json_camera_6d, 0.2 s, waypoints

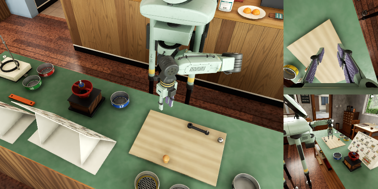R 116 48 1127, 1 68 74, 80 -45 40, 40. Base. Camera 1812, -2 -68 -74
{"arm": {"position": [0.116, 0.048, 1.127], "rotation": [-0.601, -0.583, 0.546, 0.799, -0.451, 0.398], "gripper": 0.040}, "base": [0.000, 0.000, 0.000]}

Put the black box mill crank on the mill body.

{"arm": {"position": [0.176, 0.069, 1.120], "rotation": [-0.748, -0.476, 0.463, 0.663, -0.558, 0.498], "gripper": 0.040}, "base": [0.000, -0.001, -0.001]}
